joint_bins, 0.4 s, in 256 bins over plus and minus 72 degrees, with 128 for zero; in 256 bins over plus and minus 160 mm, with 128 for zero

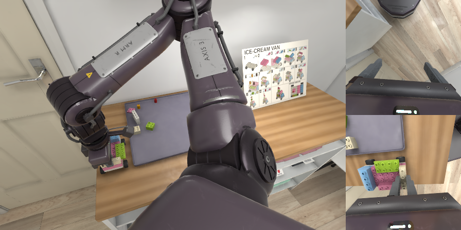R joints -44 135 42 127 -65 12 118, 404 -228 77, 8 -7 -99, -69 71 -11, 15. L joints 121 21 -115 93 -76 28 159, 503 90 140, 0 0 -100, 0 100 0, 110. Torso joints 629. Base. Head -63 43. Camera 92 -74 545, 33 -65 -68, -89 -45 0

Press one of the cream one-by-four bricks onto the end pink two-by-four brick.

126 128 128 128 128 126 128 1 128 128 128 128 128 128 128 255 128 128 128 128 128 128
